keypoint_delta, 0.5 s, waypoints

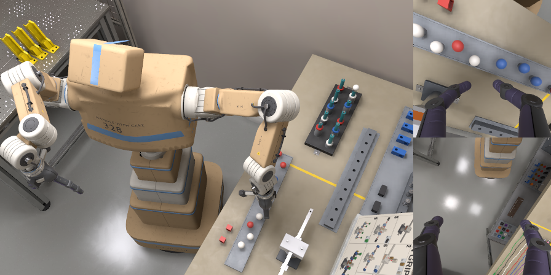R -547 1108 473, 0 100 0, 99 0 -14, 126, tips 0 -74 146, 0 74 147. L 97 1423 508, 9 100 0, 6 0 100, 36, tips 0 26 146, 0 -26 146. Base. Camera 2365, -7 87 49, 100 8 0

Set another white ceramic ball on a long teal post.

R500500500500500500500500500i500500500 L415528381478501495480501504t500500500i500500500 B500500500
